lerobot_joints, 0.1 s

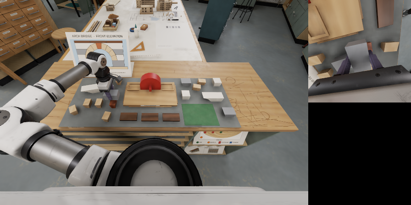R joints -78 97 98 99 84 84 70, 682 254 92, -5 0 -100, -100 1 5, 49. Torso joints 632. Base. Head 0 55. Camera 242 0 632, 57 0 -82, 0 -100 0
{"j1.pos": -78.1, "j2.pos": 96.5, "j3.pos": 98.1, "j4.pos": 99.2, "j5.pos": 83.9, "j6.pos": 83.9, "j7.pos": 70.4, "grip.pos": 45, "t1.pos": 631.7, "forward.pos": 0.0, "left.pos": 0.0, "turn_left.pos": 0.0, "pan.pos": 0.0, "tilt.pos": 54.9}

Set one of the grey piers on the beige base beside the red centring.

{"j1.pos": -69.0, "j2.pos": 96.1, "j3.pos": 98.4, "j4.pos": 92.7, "j5.pos": 82.6, "j6.pos": 85.6, "j7.pos": 67.8, "grip.pos": 37, "t1.pos": 631.7, "forward.pos": 0.1, "left.pos": 0.0, "turn_left.pos": 0.0, "pan.pos": 0.0, "tilt.pos": 54.9}
